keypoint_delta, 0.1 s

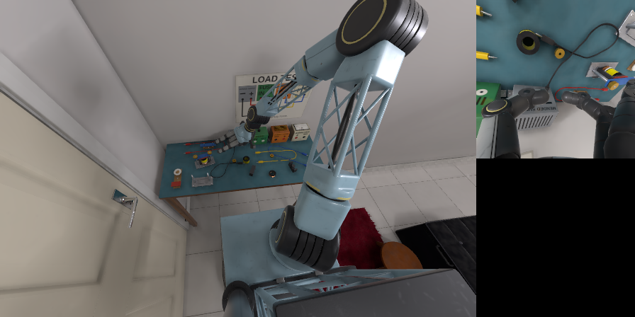R -9 767 616, -38 92 11, -86 -31 -41, 20, tips 0 -23 158, 30 125 157, 0 20 160, -30 122 159. Camera 1667, 0 83 56, 100 0 0

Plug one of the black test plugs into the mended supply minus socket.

R494496483511497522519508519t500500500i500500500m500500500r500504496
